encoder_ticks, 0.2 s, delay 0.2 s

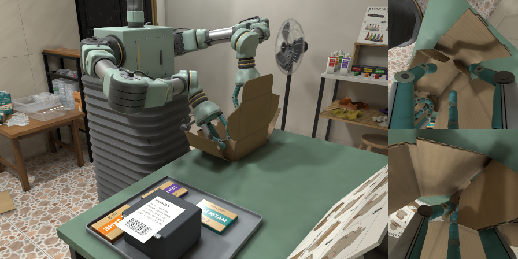R joints 82 29 -97 129 78 -121 56, 511 -102 49, 67 -6 -74, 9 100 0, 0, tips 0 -8 146, 5 5 146, -4 4 146. L joints 103 29 -98 109 118 -98 -10, 497 96 111, 19 -2 -98, 50 86 8, 72, tips 0 44 147, 38 -22 146, -38 -22 146. Torso joints 295. Base. Camera 958 -859 454, -56 74 -38, 80 60 1
2985,2374,943,3510,2936,677,2688,0,0,-8,146,5,5,146,-4,4,146,3215,2376,927,3292,3396,938,1935,72,0,44,147,38,-22,146,-38,-22,146,295,0,0,2048

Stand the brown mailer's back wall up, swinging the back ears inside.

2980,2374,942,3503,2933,685,2678,21,0,12,133,-17,-10,126,20,-12,126,3215,2375,928,3290,3396,938,1934,61,0,23,147,54,-32,146,-25,-15,147,295,0,0,2048
